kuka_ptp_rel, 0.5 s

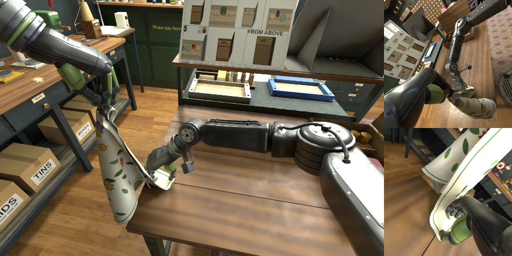R joints 83 11 -100 78 107 -44 -37, 458 121 15, 1 0 -100, -7 100 0, 46, tips 15 16 124, 21 76 126, 4 78 125, -13 78 121, -27 80 109. L joints 128 59 -93 108 124 -75 -10, 394 198 343, 1 0 -100, -44 90 -1, 0, tips 13 -54 120, 21 -48 124, 1 -55 128, -13 -47 122, -28 -49 109. Torso joints 357. Base. Head 0 40. Camera 108 28 538, 76 -1 -65, 0 -100 2

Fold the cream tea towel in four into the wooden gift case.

R: PTP_REL {A1 -0.57, A2 -0.24, A3 0.11, A4 -0.60, A5 -0.07, A6 0.16, A7 -0.44}
R: GRIP(45.9)
R: SET_thumb({thumb_x 0.8, thumb_y -0.4, thumb_z 0.9})
R: SET_index({index_x 0.5, index_y 1.3, index_z -0.8})
L: PTP_REL {A1 -0.10, A2 -0.04, A3 -0.04, A4 -0.18, A5 0.00, A6 0.00, A7 -0.15}
